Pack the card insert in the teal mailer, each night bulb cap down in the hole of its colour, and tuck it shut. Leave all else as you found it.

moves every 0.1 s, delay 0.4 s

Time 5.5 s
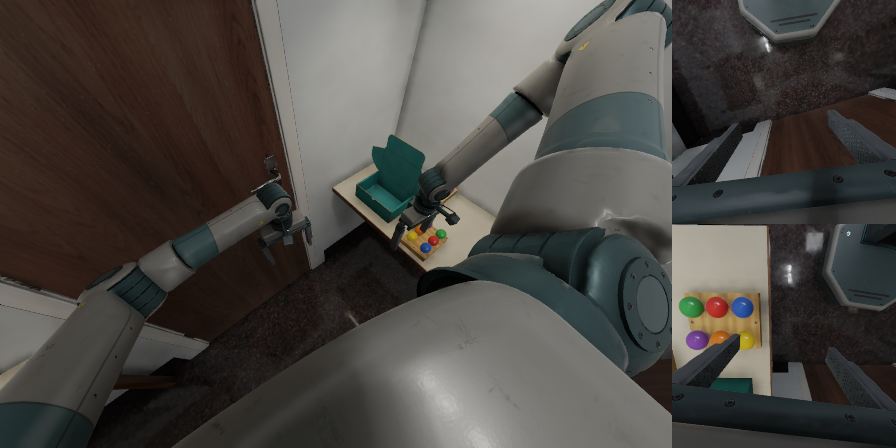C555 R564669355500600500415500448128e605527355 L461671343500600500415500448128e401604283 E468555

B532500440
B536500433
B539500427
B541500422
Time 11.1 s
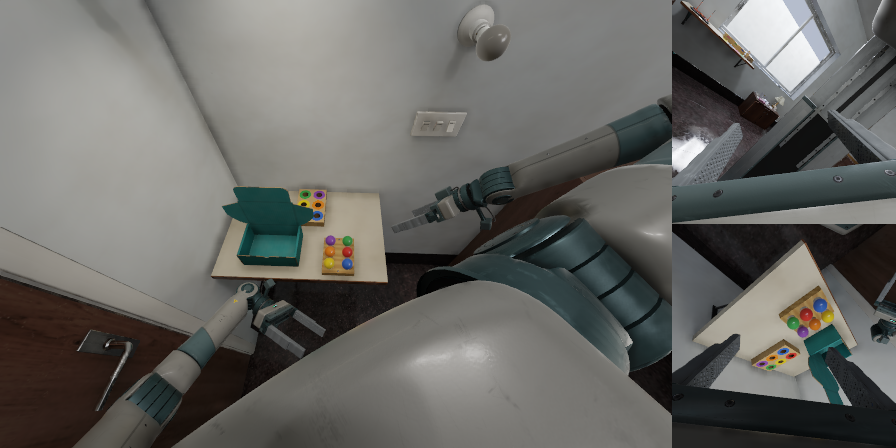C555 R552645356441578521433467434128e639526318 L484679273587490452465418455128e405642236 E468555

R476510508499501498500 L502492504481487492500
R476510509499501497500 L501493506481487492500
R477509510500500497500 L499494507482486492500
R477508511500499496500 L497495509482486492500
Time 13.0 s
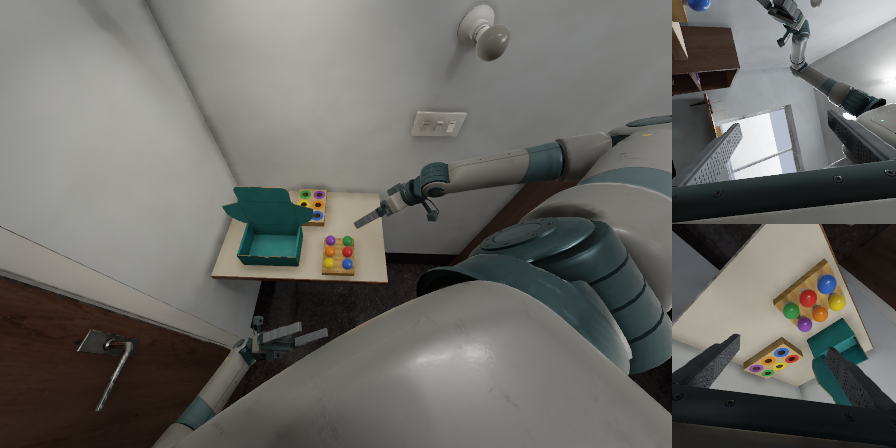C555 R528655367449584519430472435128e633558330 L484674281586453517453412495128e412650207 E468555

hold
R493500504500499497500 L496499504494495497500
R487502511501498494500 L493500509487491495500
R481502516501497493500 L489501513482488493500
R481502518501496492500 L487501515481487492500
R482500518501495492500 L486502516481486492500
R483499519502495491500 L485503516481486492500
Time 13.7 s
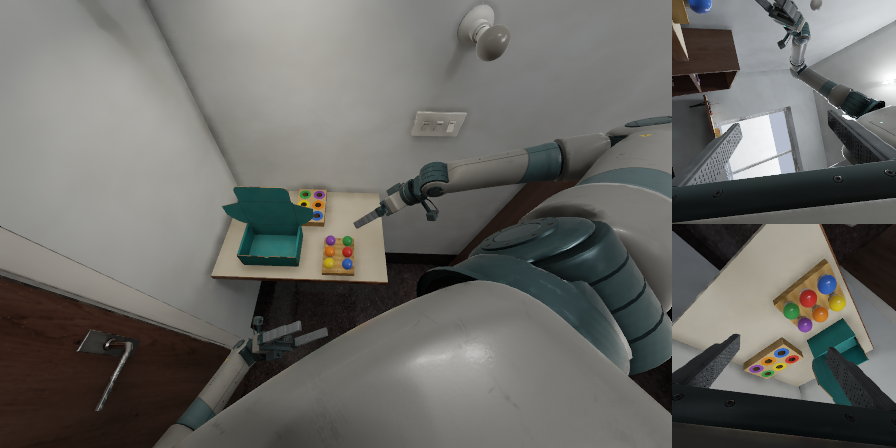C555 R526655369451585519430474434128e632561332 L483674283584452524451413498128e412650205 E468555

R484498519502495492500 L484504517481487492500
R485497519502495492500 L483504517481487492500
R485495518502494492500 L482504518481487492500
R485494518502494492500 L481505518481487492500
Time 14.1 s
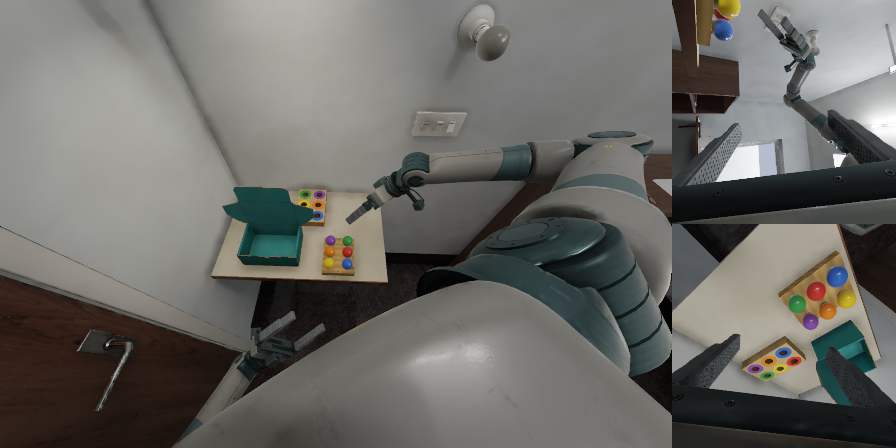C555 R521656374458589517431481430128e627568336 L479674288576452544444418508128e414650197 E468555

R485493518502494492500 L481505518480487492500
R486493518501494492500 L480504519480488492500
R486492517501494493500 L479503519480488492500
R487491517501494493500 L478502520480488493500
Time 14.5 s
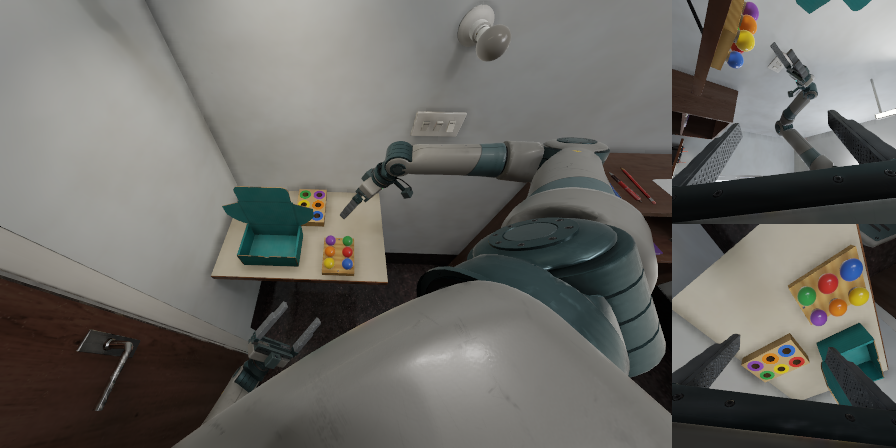C555 R515655382466593517435490425128e617577343 L473676295562459567433428517128e417650186 E468555

R487489516501494493500 L478501520480488493500
R487488516501493493500 L478500520480489493500
R486488516501493493500 L478499519479489492500
R487488516501493493500 L477497519479489493500
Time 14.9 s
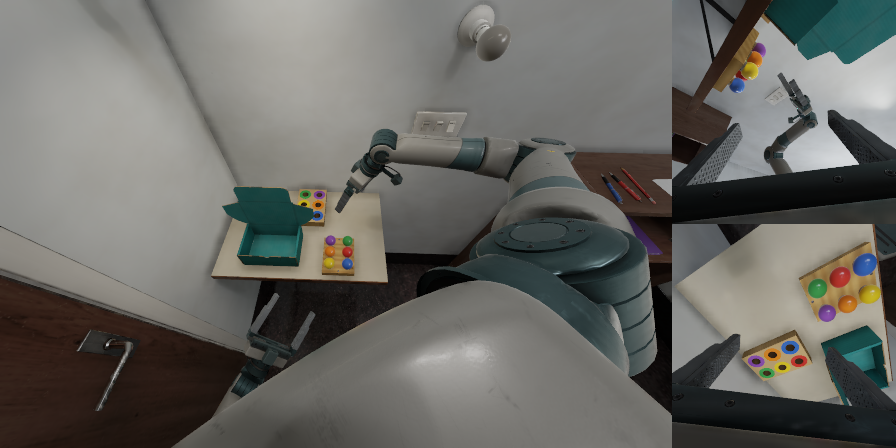C555 R510652389473595515440496420128e608581349 L466678302548472583424439523128e418648178 E468555

R487487515501493493500 L476496518479489493500
R487485515500493494500 L476494517479489493500
R487484514500493494500 L476493515479489493500
R487484514500492494500 L477492512479490493500
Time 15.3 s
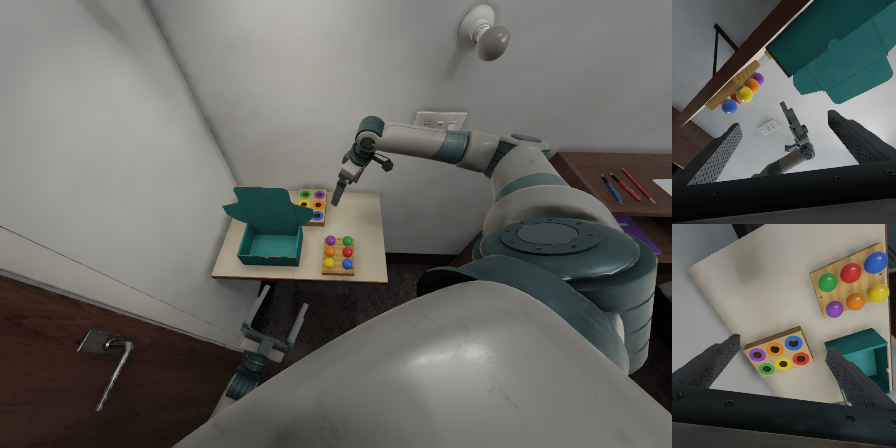C555 R506649395480597514447501416128e599582355 L458678309535491593416452526128e418646172 E468555

R487484513500492494500 L478492509479490494500
R488484512499492495500 L479492506479490493500
R488483512499492495500 L480491503479489493500
R488483511499492495500 L481491500480489493500e517507507
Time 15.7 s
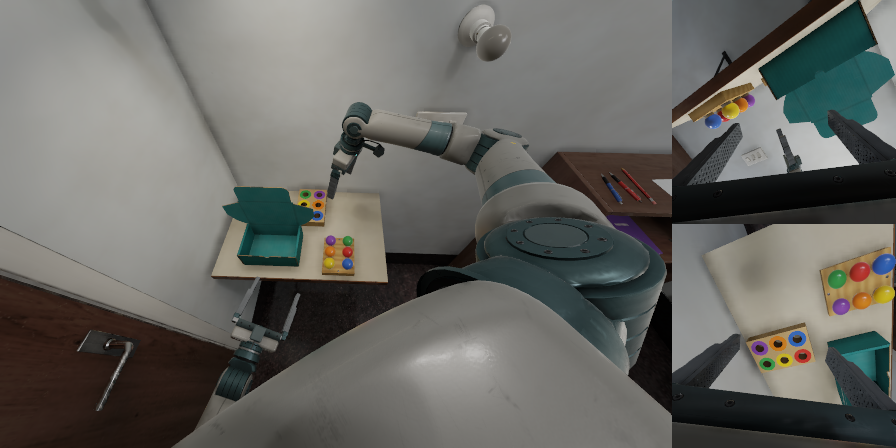C555 R502644400486598512454504411128e590581360 L450676315523512597409466526128e418646169 E468555

R488482510499492495500e475489512 L484492496480489493500e519508510
R488482509499492496500 L486493493480489492500
R488481509498491496500 L488494490479489492500
R488481509498491497500 L491495488479489492500
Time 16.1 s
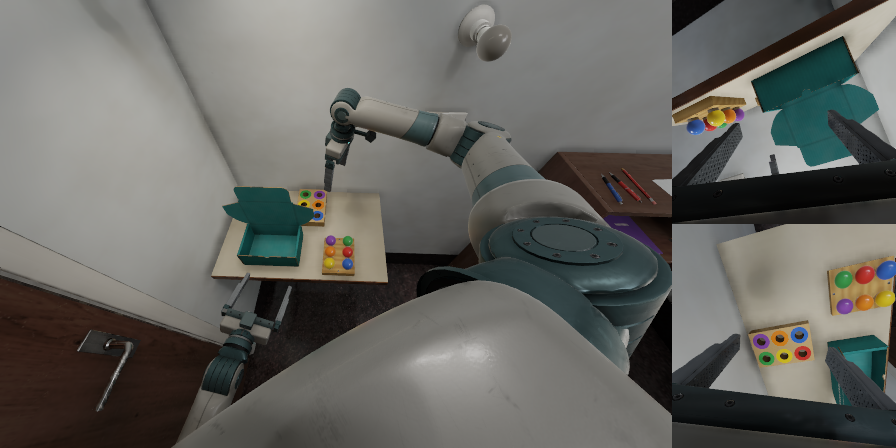C555 R498639405491599510464505407128e581579364 L443673317513535593404480521128e421647170 E468555

R488481509498491497500 L494496486479490492500
R488481508498492497500 L497496484480490491500
R489481507498491497500 L500496481479490491500
R488481506498491497500 L503497479479490492500
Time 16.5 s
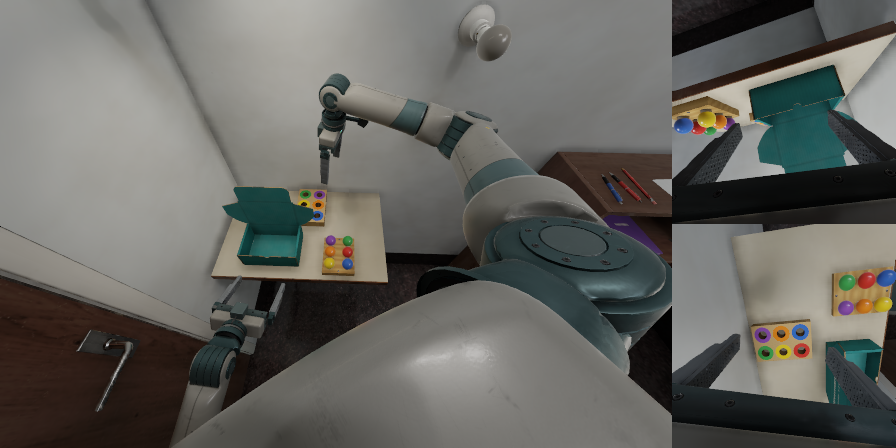C555 R494633408495600506474505404128e573575367 L439670315506555583401493512128e427650175 E468555

R489482505498492497500 L506497477478491493500
R490484505498493498500 L509497476478491493500
R492485504498494498500 L511496475478492493500
R493488503498494498500 L512496475478493494500
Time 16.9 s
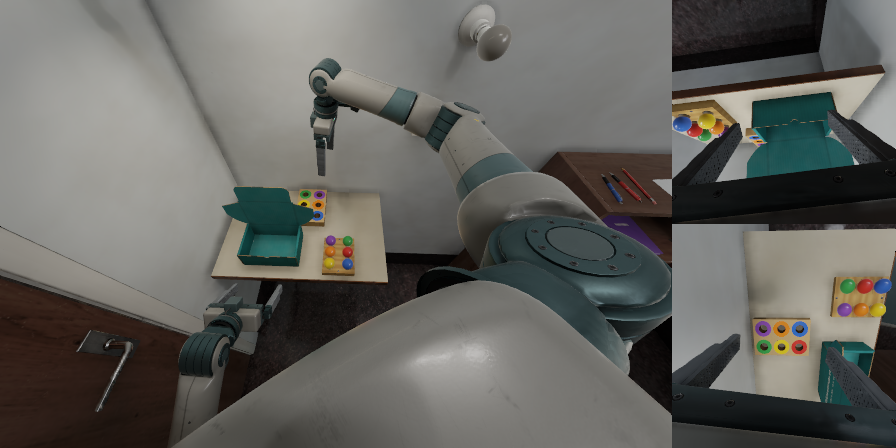C555 R490628411497600503483503402128e568572369 L439669310504571570400504502128e431652181 E468555

R495490502 L510496478481494495500
R495493501499497499500 L508497483485496496500
R497495500 L505498489491498498500
L503499494495499499500
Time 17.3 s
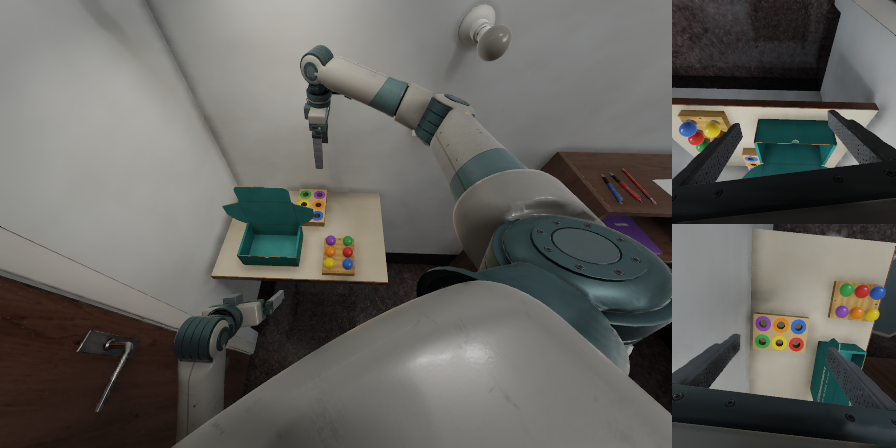C555 R487623413499600500491500400128e561569371 L442668302504586551401511489128e437654193 E468555

hold
R500498498
hold
hold
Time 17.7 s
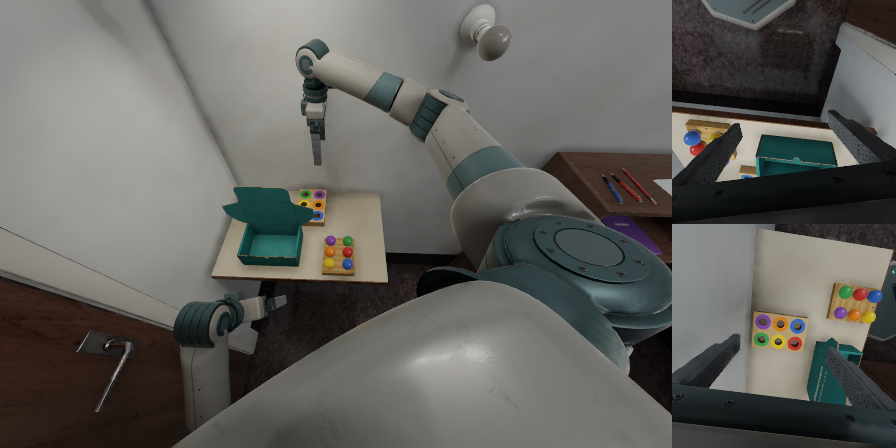C555 R486621414501600499495499400128e557567371 L444667297506593537402513483128e440655203 E468555

hold
L499499498
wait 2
Re499495501
Re500489502
Re502485502
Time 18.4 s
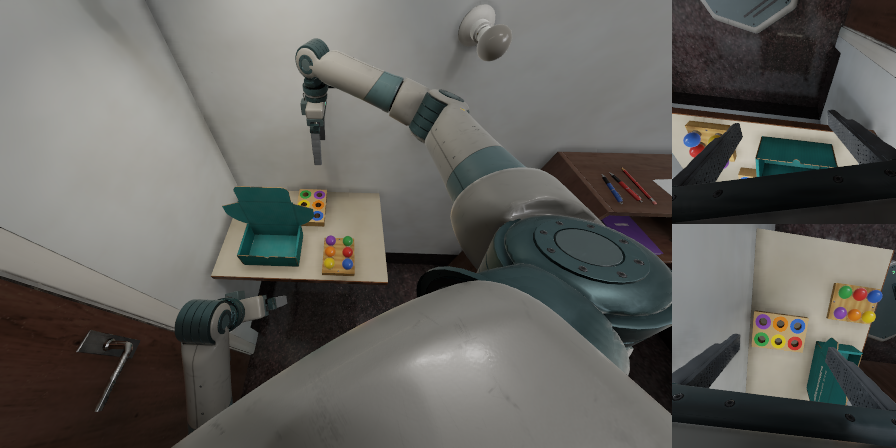C555 R486620414501600499495499400128e557567371 L444668296506593536402513482128e441655204 E468555

Re502484502
hold
hold
hold
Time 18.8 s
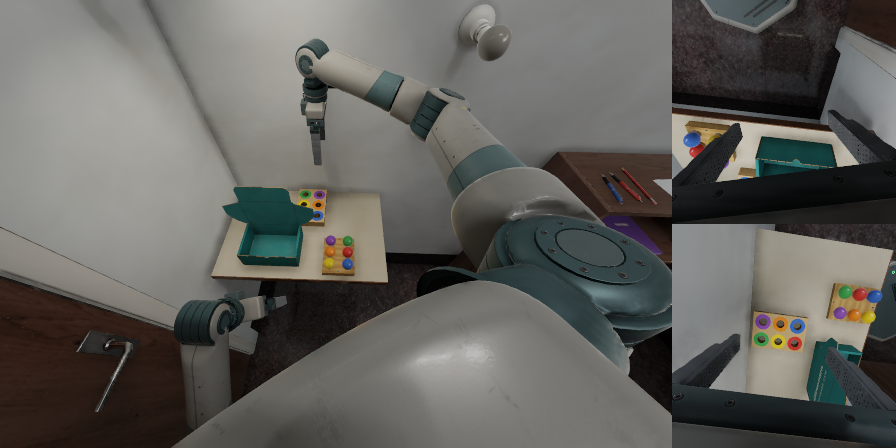C555 R486620414501600499495499400128e558566372 L444667296506593536402513482128e440655204 E468555

hold
E504499
E524497
E555492
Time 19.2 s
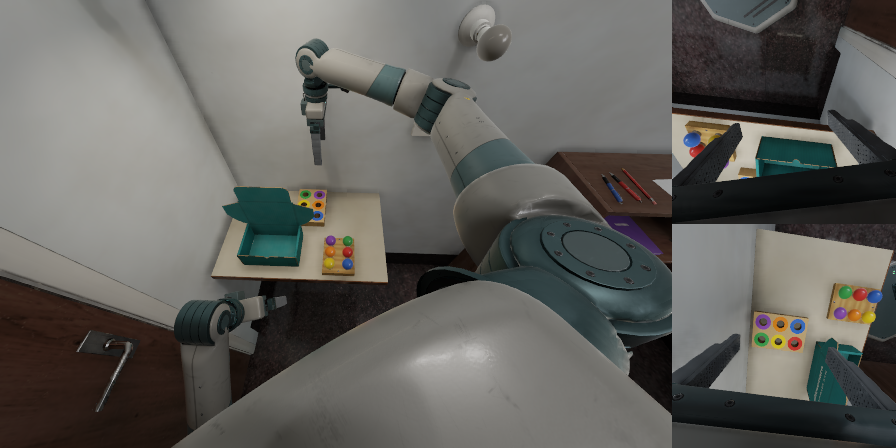C555 R486620414501600499495499400128e559561372 L444668296506593536402513482128e440655204 E468555

E586488
E603485
E600485
E576489
hold
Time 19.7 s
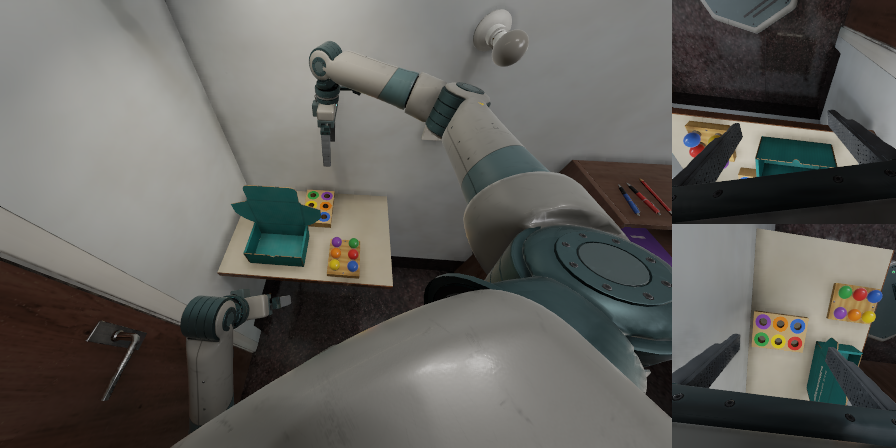C554 R508621414500600499483499402128e575562364 L452668302510593535401513494128e437655211 E475554

hold
hold
hold
hold
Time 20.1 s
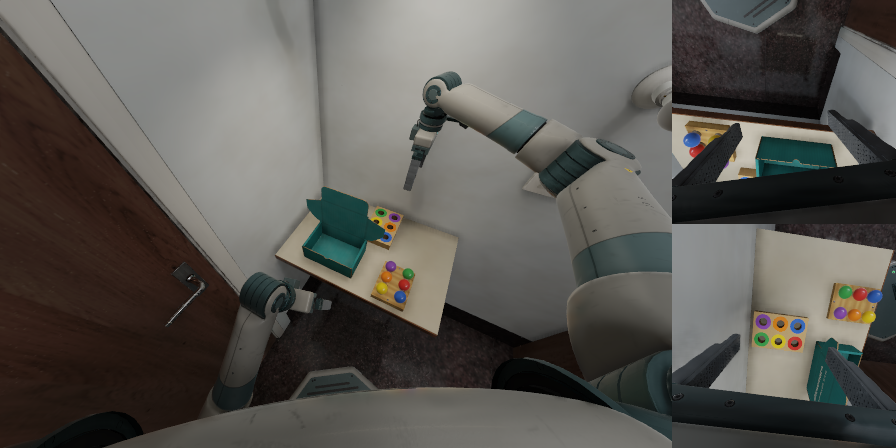C551 R576622396500600499447499415128e620563324 L483669314523593528406513532128e434656235 E498550

hold
hold
R498511500500499500483
R497526501
R496546502
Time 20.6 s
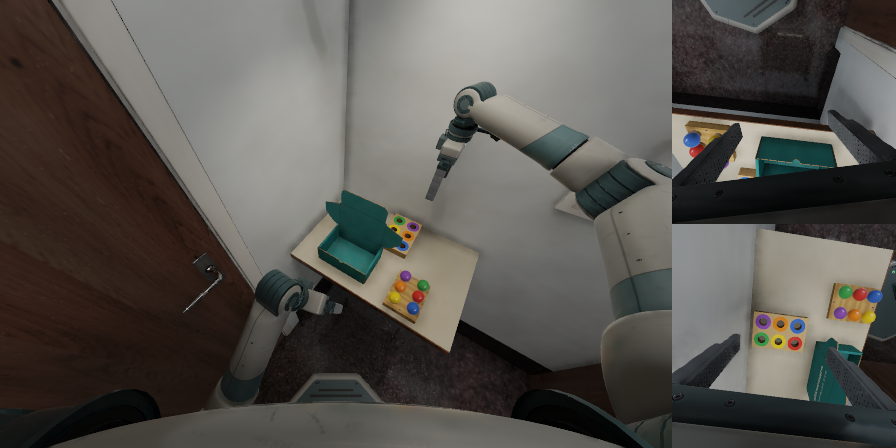C551 R583622393500600499443499418128e623563319 L486669314524593527408513536128e434657237 E500550

R496558503
R496566504501500500500
R495569504
R494569504e483531502
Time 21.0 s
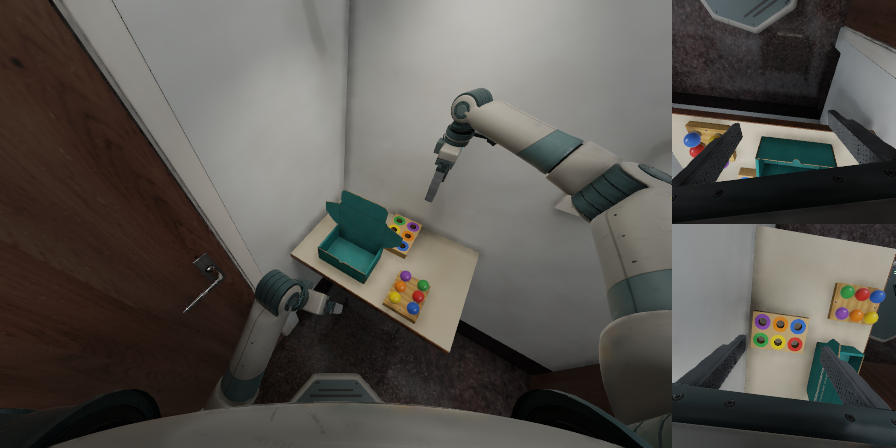C551 R582627393500600499444499417111e623565319 L486669314524593527408513536128e434656237 E500550

R495569504
R495569504
R495569504
R495568504502499500500
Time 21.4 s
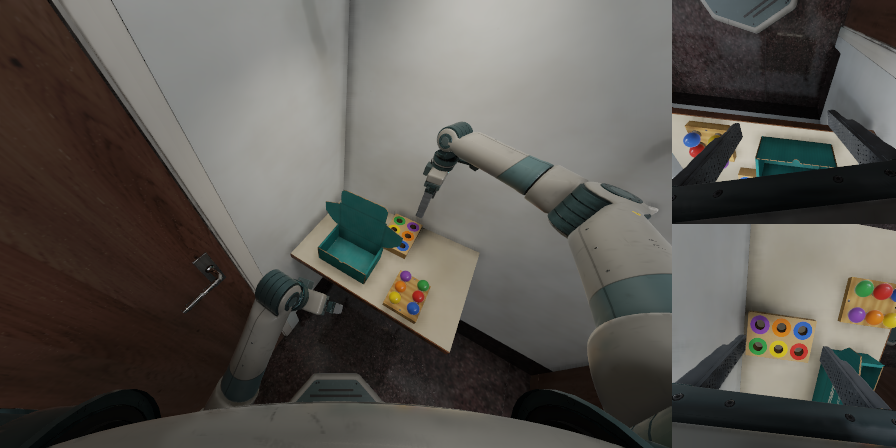C551 R581653395500600499444499417111e618578319 L486669314524593527408513536128e434656237 E500550

R495565504
R496554503
R497540502
R498521501
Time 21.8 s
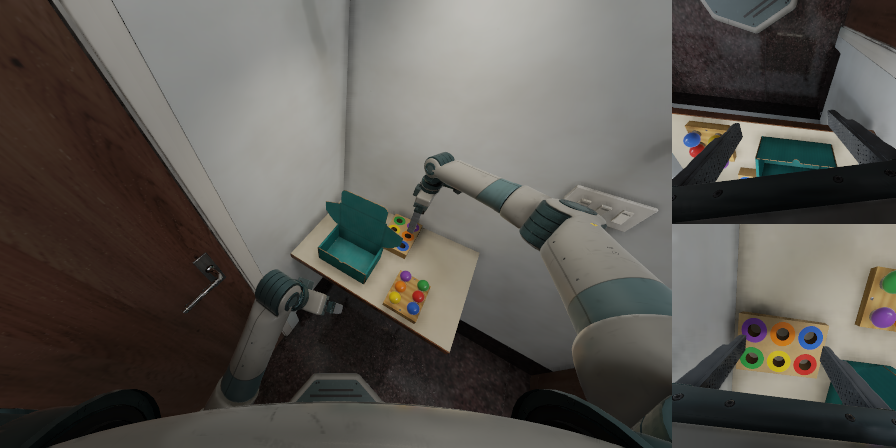C551 R580677397500600499444499417111e609589320 L486669314524593527408513536128e434657237 E500550

hold
R499501499
hold
hold
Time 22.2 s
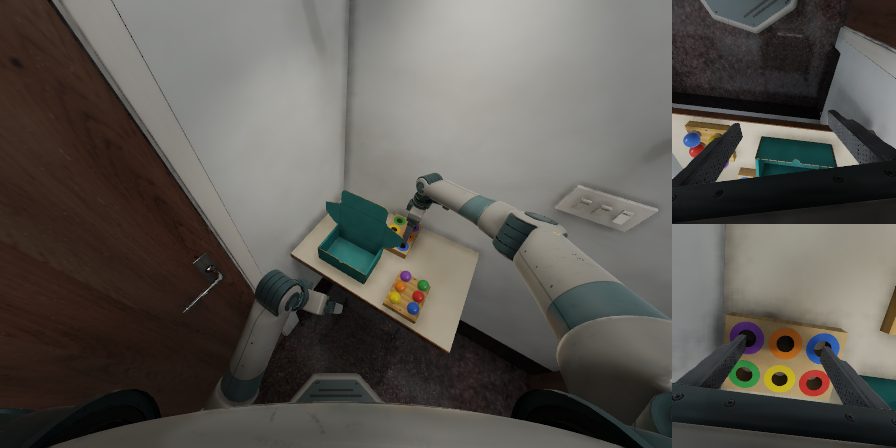C551 R579693398500600500445500417111e601597321 L486669314524593527408513536128e434656237 E500550

R499504498
R499510497499500499500
R499515497
R499516497
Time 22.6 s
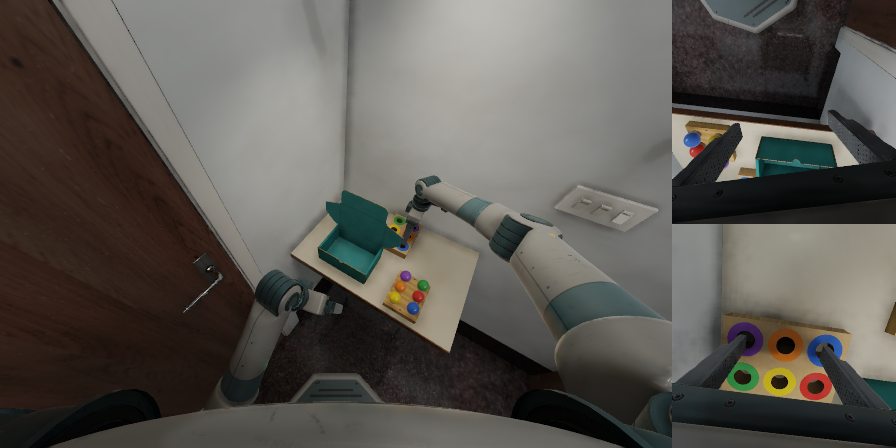C551 R579694398500600500445500417111e601597321 L486669314524593527408513536128e434657237 E500550

R499515498
R499513499501501500500
hold
R500503499
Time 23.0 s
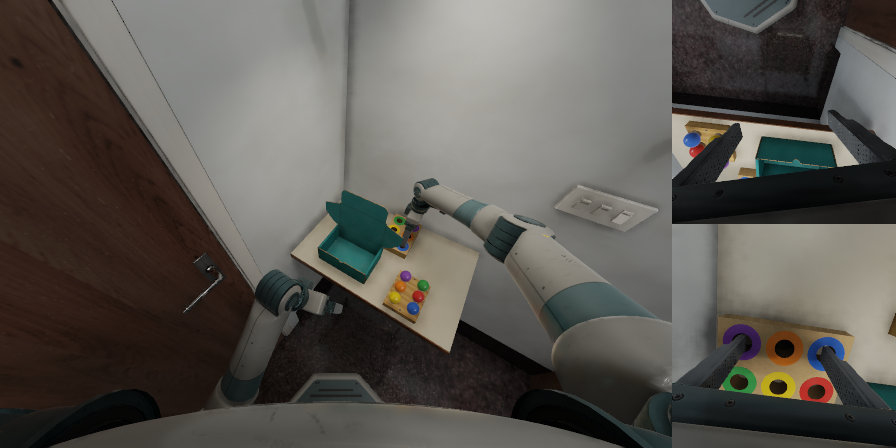C551 R579699397500600499445500417111e598599321 L486669314524593527408513536128e434657237 E500550

hold
hold
hold
hold
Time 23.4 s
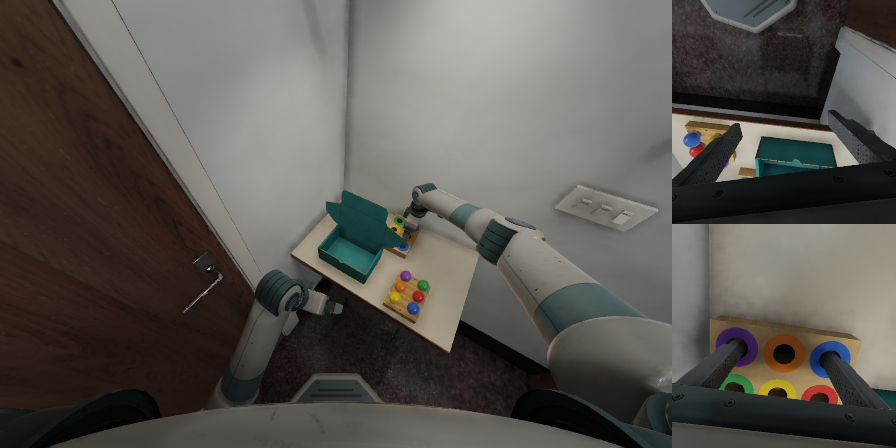C551 R578702398500600500444500417111e595601321 L486669314524593527408513536128e434657237 E500550

hold
hold
R500498498
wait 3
R499498499500500500481
hold
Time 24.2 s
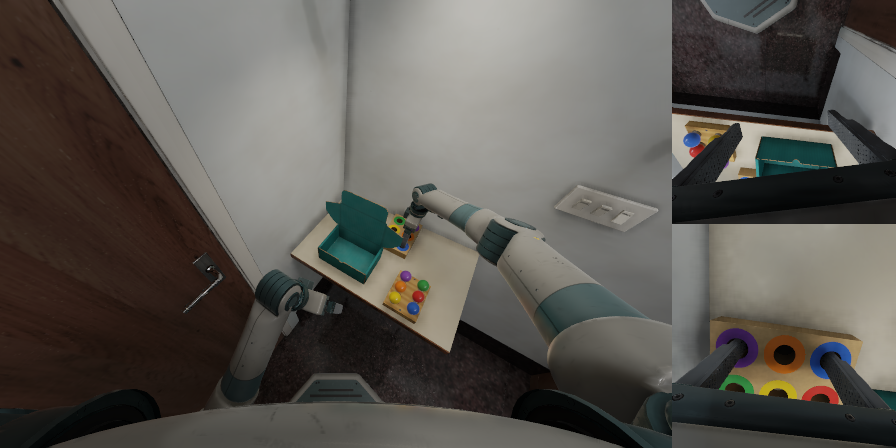C551 R579702398500600500444500417111e596601321 L486669314524593527408513536128e434657237 E500550

hold
hold
hold
R499498499500500500497
R499496499
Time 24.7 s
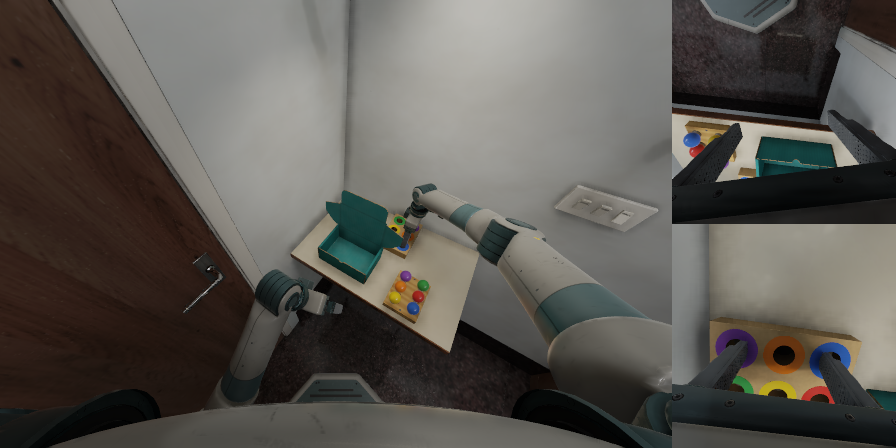C551 R579702397500600500444500417095e596601321 L486669314524593527408513536128e434657237 E500550

R499487498e506492502
R500475498
R500460498
R499449498
R500440497
R501434495
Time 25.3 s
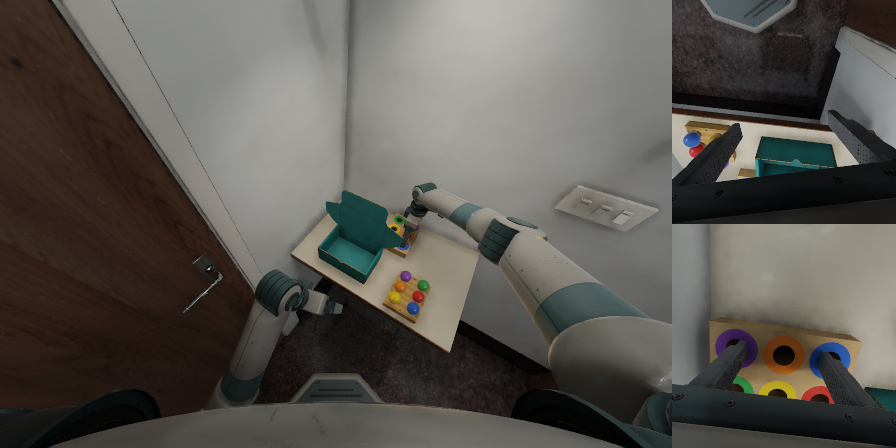C551 R579699397500600500444500417095e598599321 L486669314524593527408513536128e435656237 E500550

R501432494e527468499
R501431493
R501431493
R501430493
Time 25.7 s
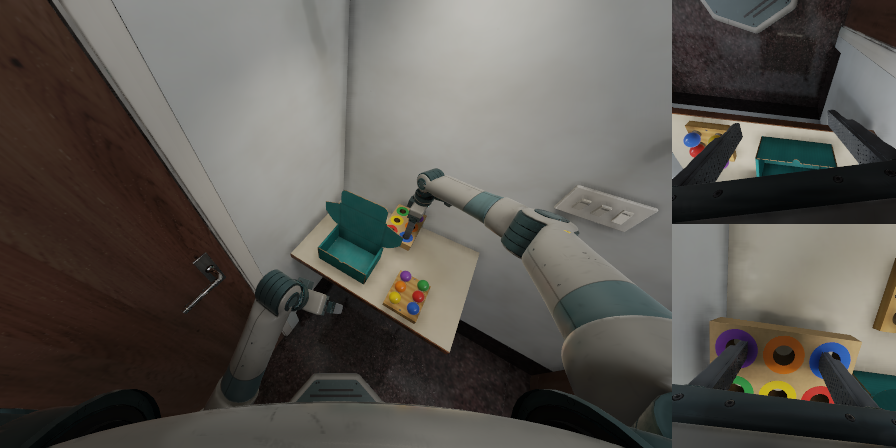C551 R579684397500600500444500417095e606593320 L486669314524593527408513536128e434657237 E500550

R501430493
R501430493
R500431493e510467502
R498432492500501500500
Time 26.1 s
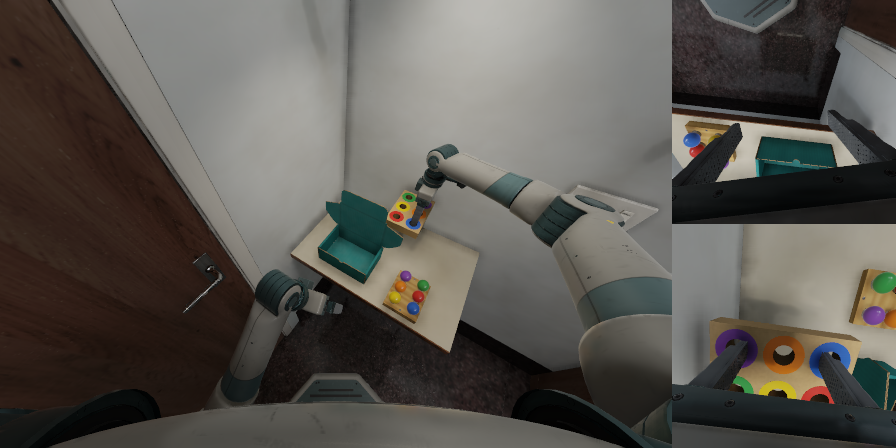C551 R580658395500600500444500417095e617580319 L486669314524593527408513536128e434656237 E500550

R488437488499506500500
R476445483499512500500
R464462480499517500500
R456479479500521500500
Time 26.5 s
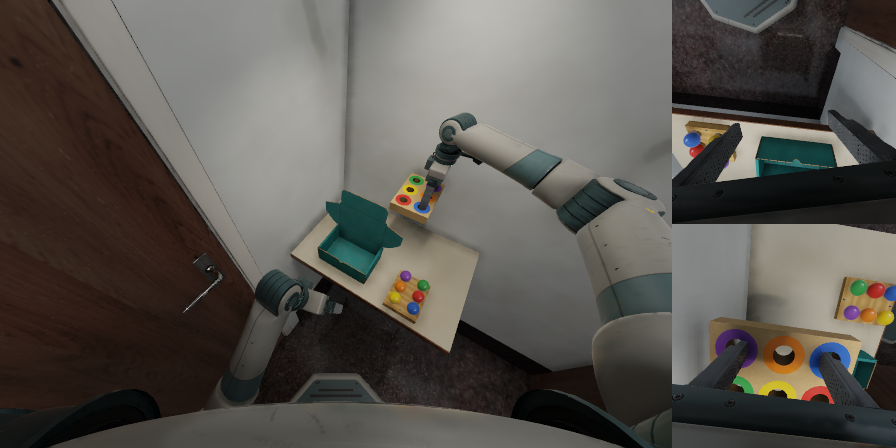C551 R580637393500600500444500417095e621572319 L486669314524593527408513536128e434657237 E500550

R453492479500523500500
R452497479500523500500
R453499479499523500500e481504512
R453499479499523501500
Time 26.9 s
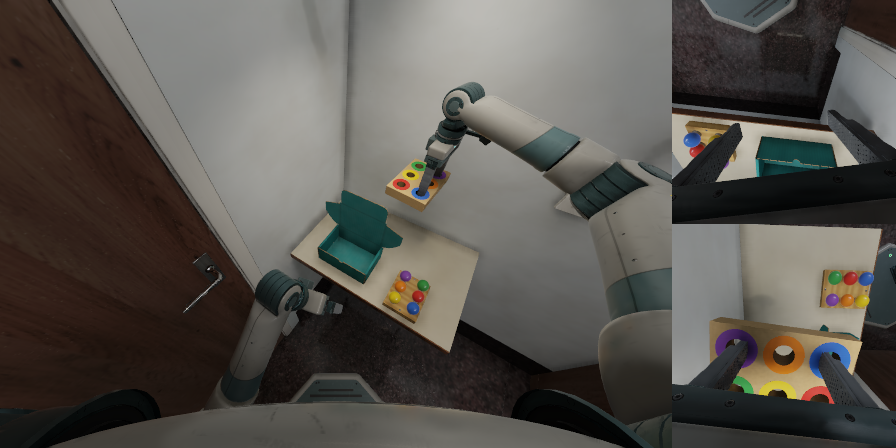C551 R570620387500600500430500428095e621564320 L486669314524593527408513536128e434657237 E500550

R453499480500523501500
R453499480500524501500
R454499480500524500500e478497513
R454499480500524500500e477492514
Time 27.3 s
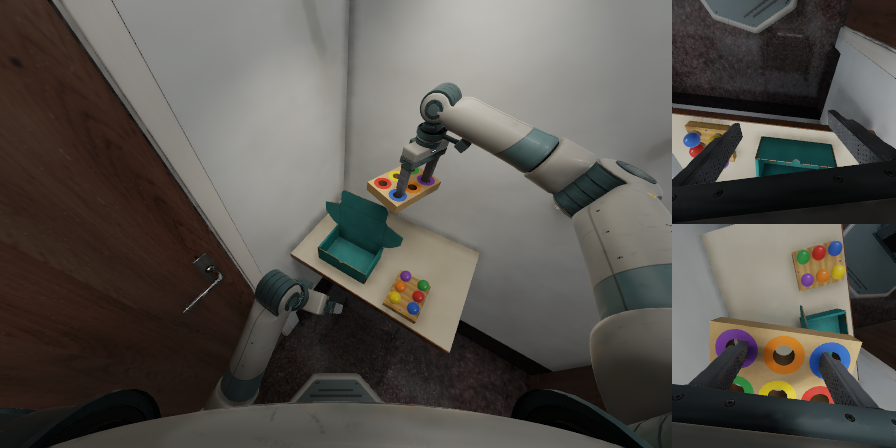C551 R556619381501600500415501447095e617566323 L486669314524593527408513536128e434656237 E500550

R454498480500523500500e475493514
R453499479500523501500e473501513
R453499479500523501500e470504513
R454500479500523501500e470498513
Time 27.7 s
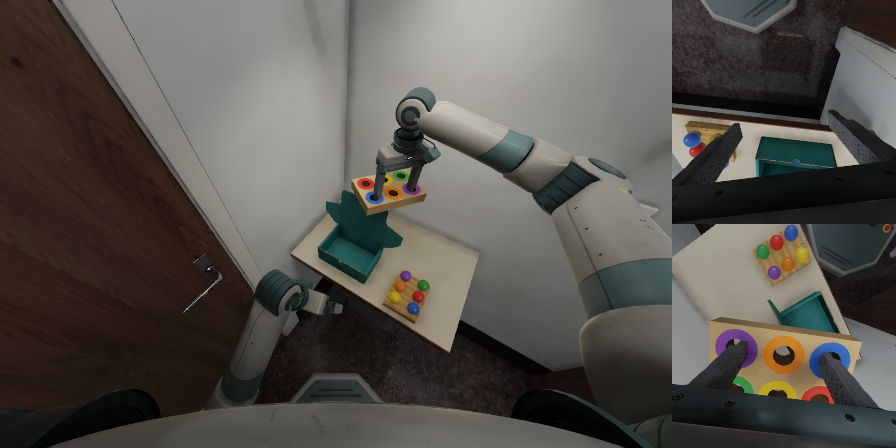C551 R539619374500600500403501476095e608566328 L486669314524593527408513536128e435656237 E500550

R453500479500523500500e468491514
R454503480500524500500e467493513
R457515481500524500500
R463530484500523501500
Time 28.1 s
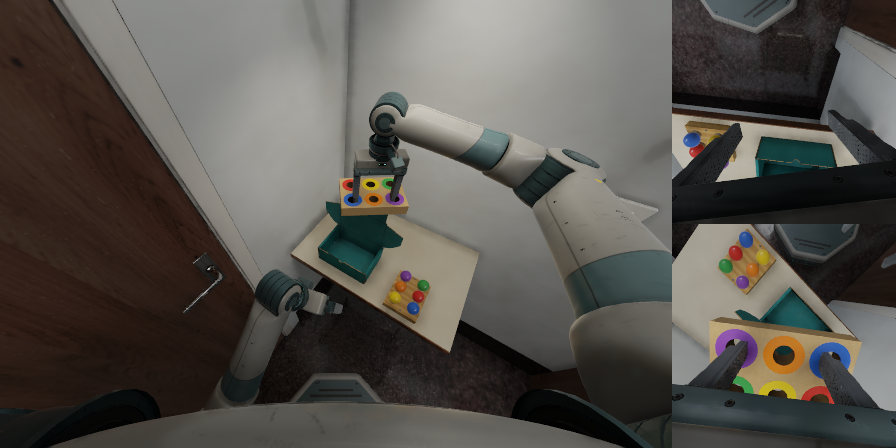C551 R523619368500600500400500504095e599566333 L486669314524593527408513536128e435656237 E500550

R476547489500519501500
R487558495500516501500
R496564499500513500500
R500567500500511500500
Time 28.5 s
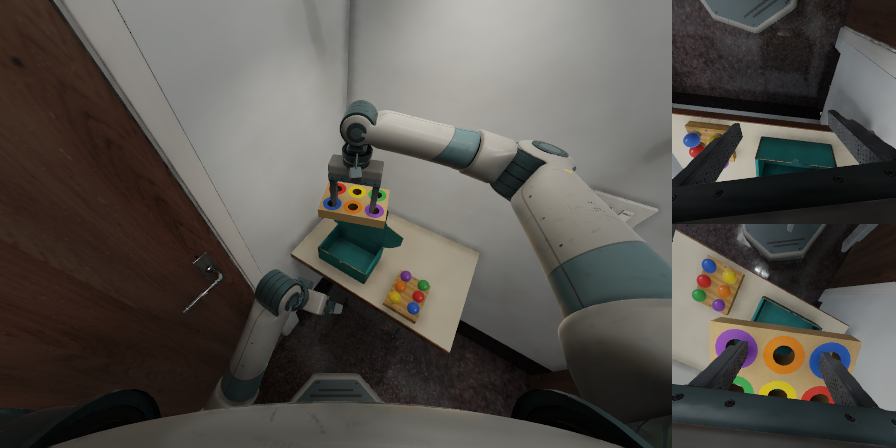C551 R510622362501600500404500528095e591564336 L486669314524593527408513536128e435657237 E500550

R502566502501509500500
R503566503501508500500
R506565507501506500500
R508562511501505500500
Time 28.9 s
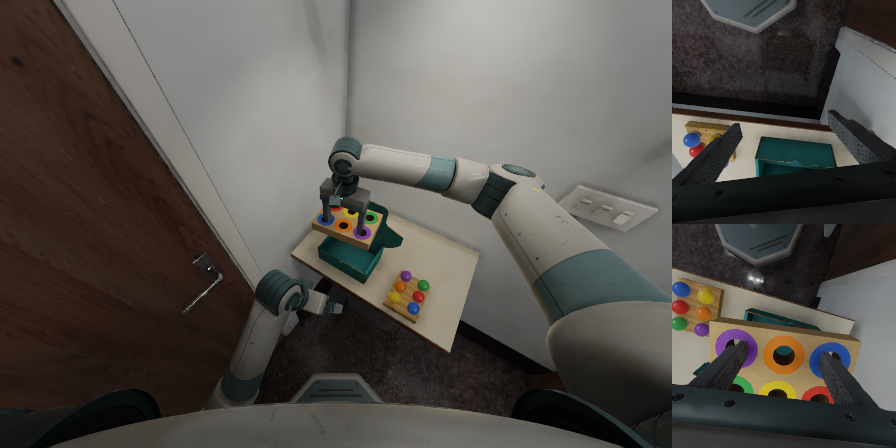C551 R505645361500600499412501547095e585579334 L486669314524593527408513536128e435656237 E500550

R509552512
R508539510
R505522506
hold
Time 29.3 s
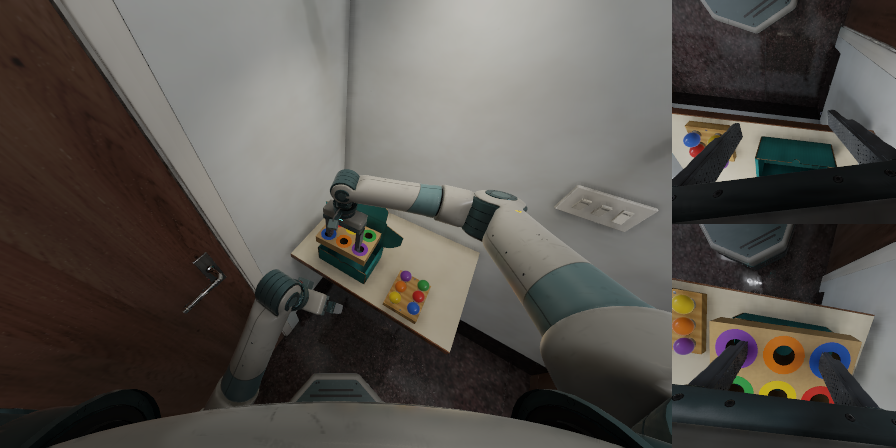C551 R506665362501600500416501554095e584589331 L486669314524593527408513536128e435657237 E500550

hold
hold
R501508502500500501500
R502518504
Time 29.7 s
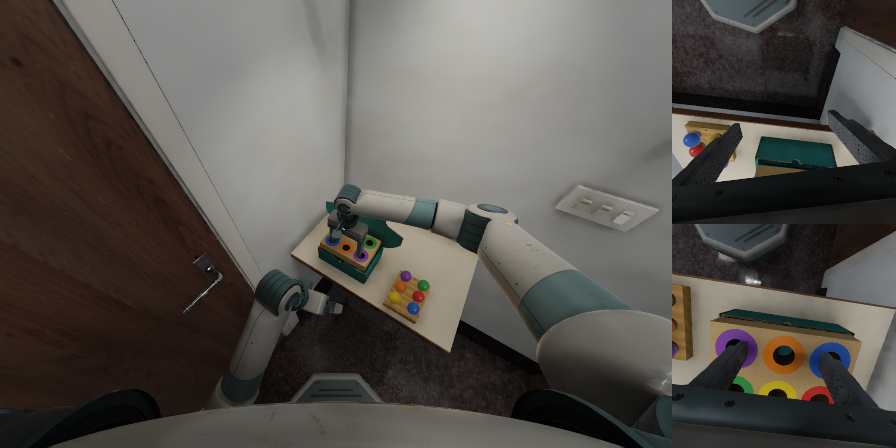C551 R509678366500600500417500555095e583597327 L486669314524593527408513536128e435656237 E500550

R502528504
R501532502
R500535500500501500500
R500534499
R500529499
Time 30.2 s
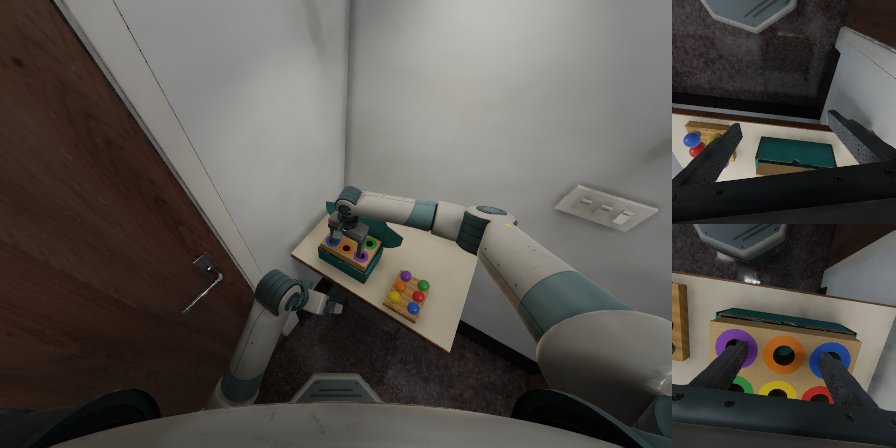C551 R509681367500600500417500555095e583598327 L486669314524593527408513536128e435657237 E500550

R501522500e492508497
R501518500
R501515501
R500509500
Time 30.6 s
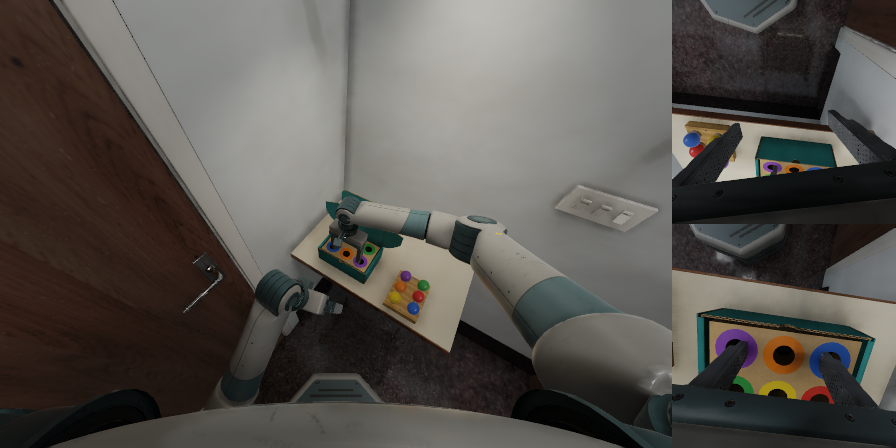C551 R509693367499600499417500556095e580604324 L486669314524593527408513536128e435657237 E500550

hold
hold
hold
hold
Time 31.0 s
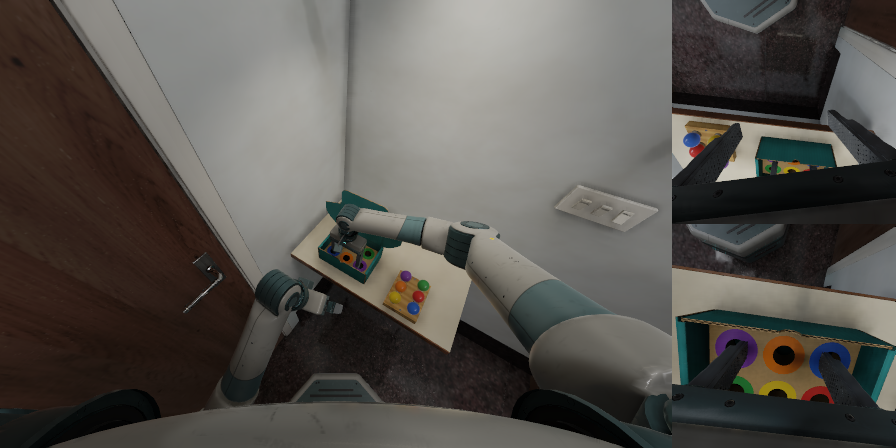C551 R510700368499600500417500556095e577607323 L486669314524593527408513536128e435657237 E500550

hold
R500500499
R501500500
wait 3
R500500499500500500515
hold
hold
R500499499
